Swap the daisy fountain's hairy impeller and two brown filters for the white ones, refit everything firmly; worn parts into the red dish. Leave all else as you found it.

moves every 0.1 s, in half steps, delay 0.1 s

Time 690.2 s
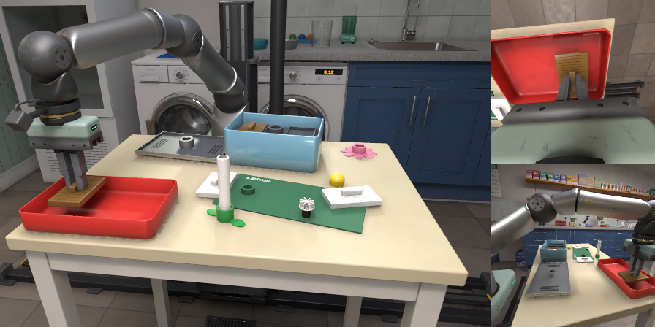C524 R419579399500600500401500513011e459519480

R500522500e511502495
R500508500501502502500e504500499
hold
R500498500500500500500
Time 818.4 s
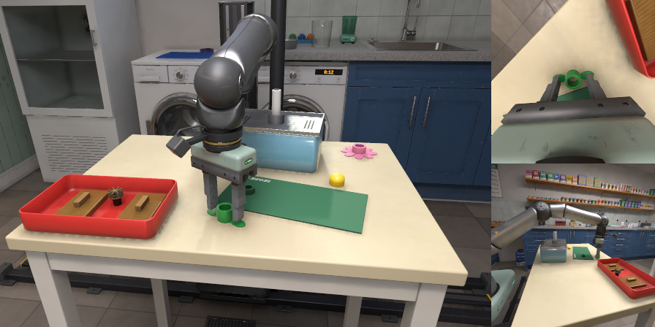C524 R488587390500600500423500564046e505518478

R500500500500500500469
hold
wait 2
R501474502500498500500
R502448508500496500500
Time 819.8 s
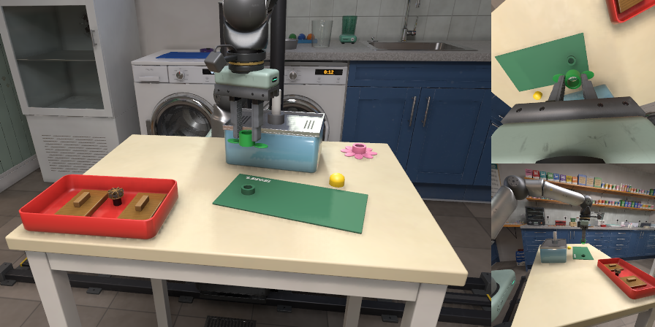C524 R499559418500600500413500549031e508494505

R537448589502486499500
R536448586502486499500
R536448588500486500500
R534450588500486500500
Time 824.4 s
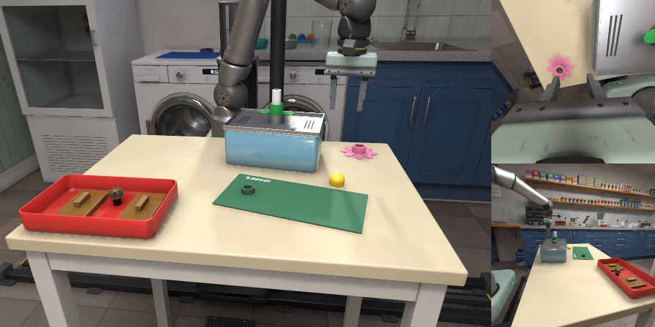C524 R561563464499600500404499527053e510482538

R552578507
R530570504
R511556501
R502530499
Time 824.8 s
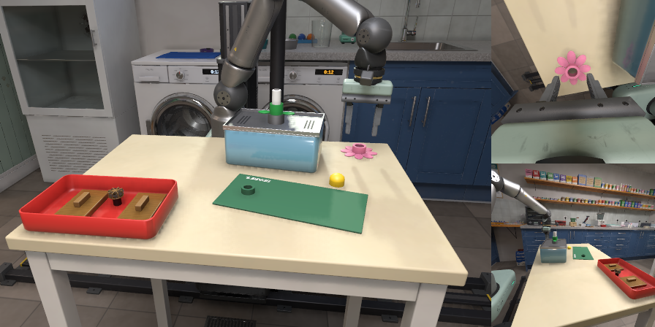C524 R570578465499600500404500527053e521486534

hold
R500500500
hold
R500502500
R499514498500502500500
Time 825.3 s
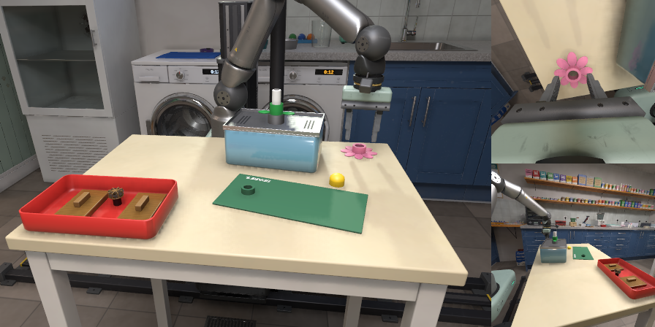C524 R570581465500600500404500527053e522487533

R499528498
R500532500
R498530501
R500518500
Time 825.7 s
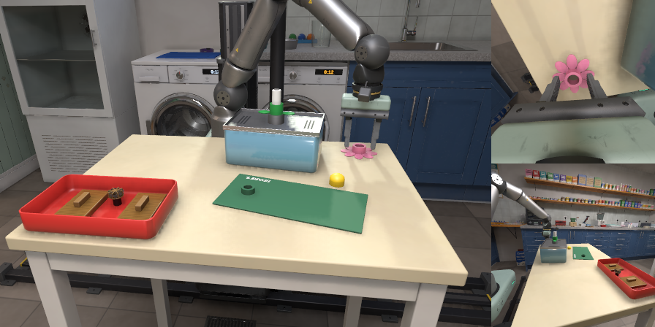C524 R570587465500600500404500528053e523488532

hold
hold
R500500500500500500460
R500500500500500500460
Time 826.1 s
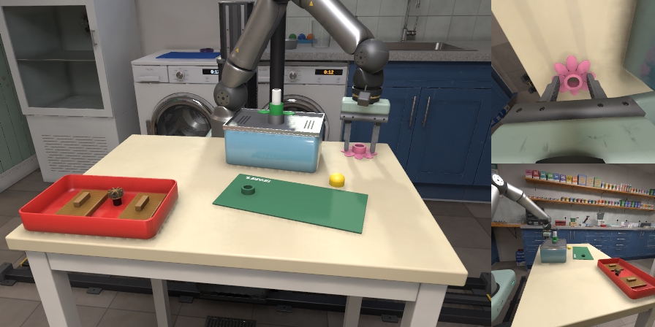C524 R570588465500600500404500528052e524488532

R500500500500500500462
hold
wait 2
R500476500
R498450501
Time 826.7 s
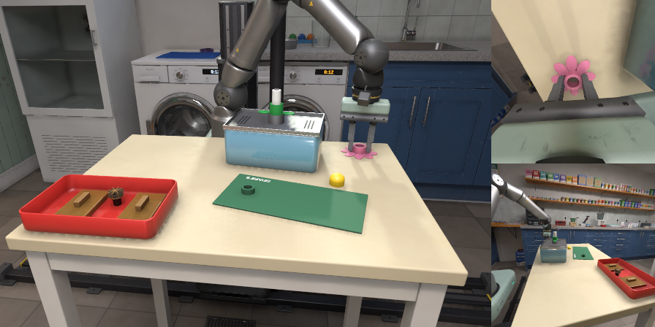C524 R570588465500600500404500528033e524488532

R496426499
R494410500
R487400499
R479402498
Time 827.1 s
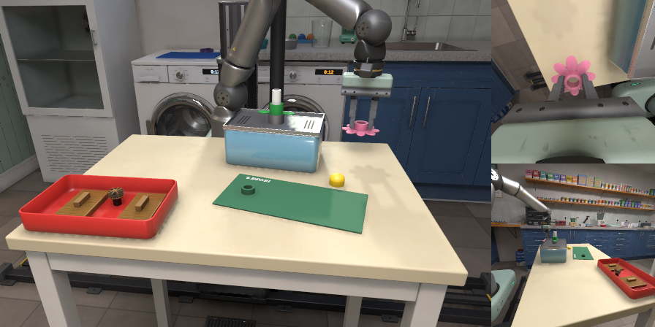C524 R569570465500600499404500528033e518485534

R464408495
R448416493
R431432492
R419450491
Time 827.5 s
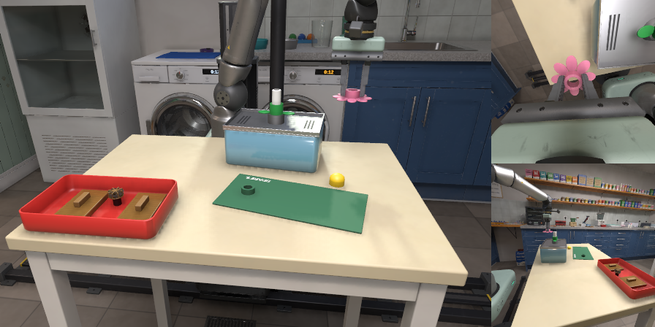C524 R560550464500600499404500528033e509482538

R409462492
R404472489
R401476488500498500500
R402480490
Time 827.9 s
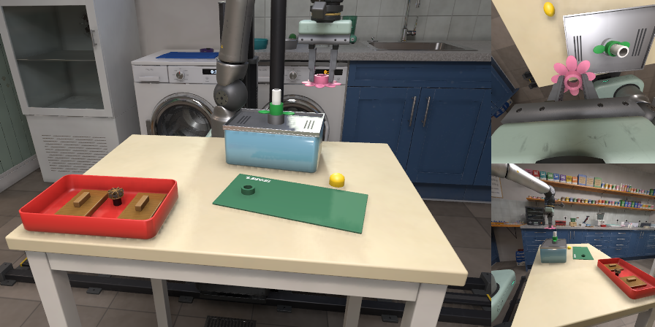C524 R539542462500600500404500528033e498479541

R404486491
R411498491
R436514493
R464526495
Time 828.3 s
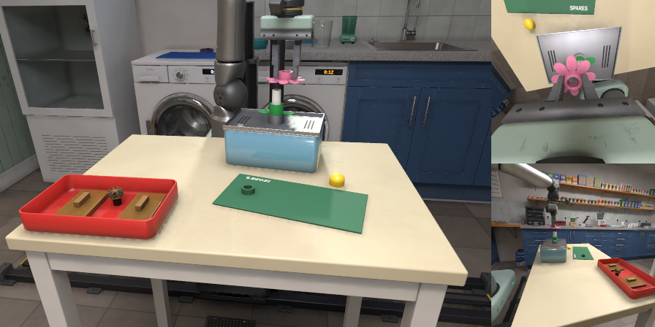C524 R519541460501600500404501527033e489477545

R485520498
hold
hold
hold
hold
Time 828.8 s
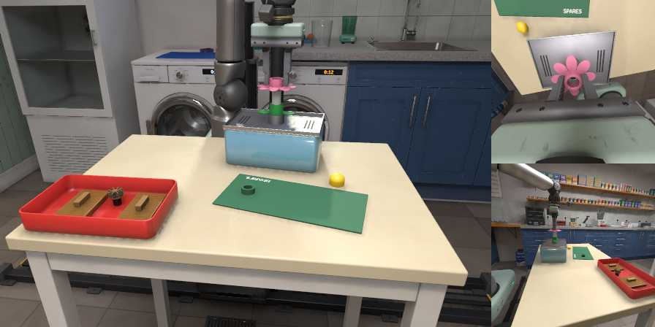C524 R516544459500600500404500527033e488477546

R502506499
R502510499
R500512500
R500514500
R499526498
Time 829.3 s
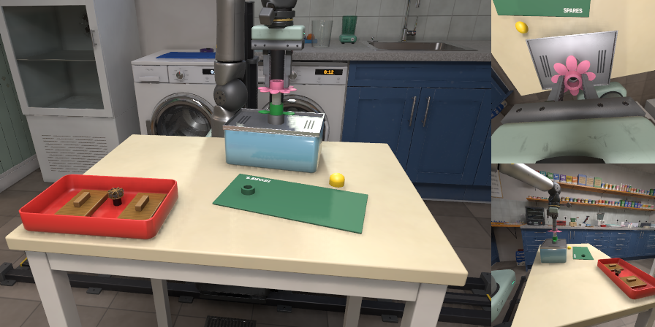C524 R516546459500600500404500527033e488477545

R500534500
R500532500
R500524500
hold
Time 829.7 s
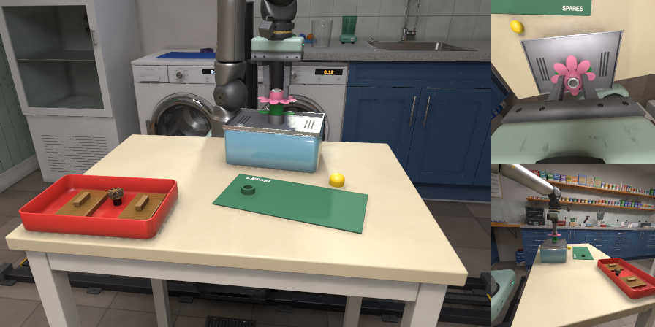C524 R516552459500600500404500527033e489477545

R500502500
hold
hold
R500500500500500500517
hold
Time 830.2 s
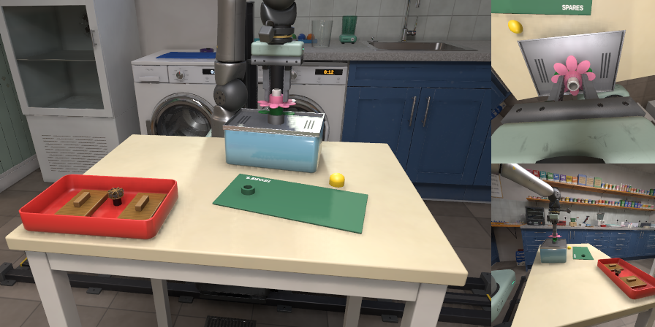C524 R516554459500600500404500527033e489477544

hold
hold
R500488500
R502466499
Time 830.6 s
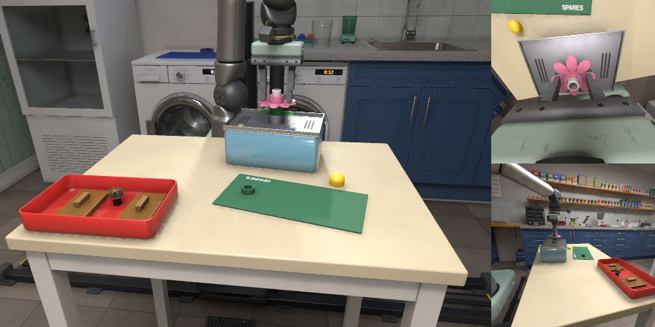C524 R516554459500600500404500527050e489478544

R508450492500498500500
R517446479500496500500
R531464461500496500500e547508468
R547498444500496500500e571514449
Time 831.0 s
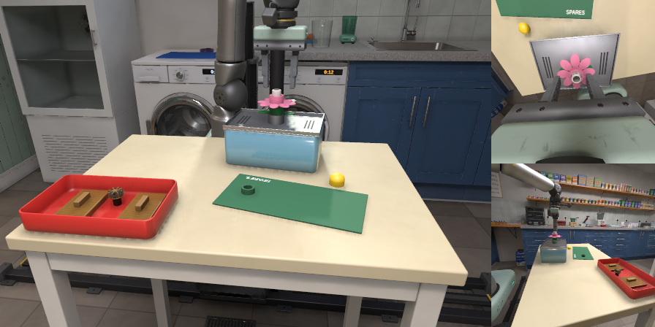C524 R517545458500600500403500526050e491478543

R558528432501494502500
R555546429500494500500
R556552431499494498500
R554554433500494500500
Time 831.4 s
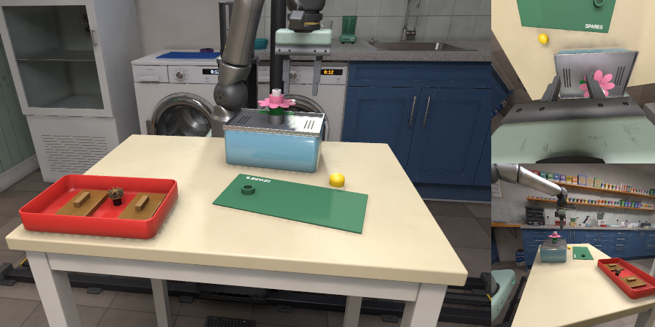C524 R529548443500600500402500522050e507482531

R552558434500494500500
R552562438
R543570447498496499500
R535582459498494499500
